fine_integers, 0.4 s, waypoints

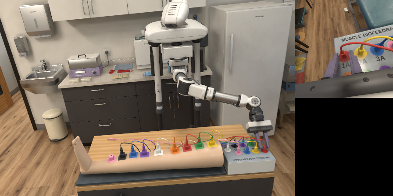R 906 326 960, 73 0 -68, 0 -100 -1, 25. Base. Camera 1872 -174 1712, -91 -4 -42, 0 100 -9
90641,32575,95978,-28735,35,-12584,2469,0,0,0

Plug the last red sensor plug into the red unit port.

83892,30862,101722,-29290,-1159,-11840,2472,-3,1,1
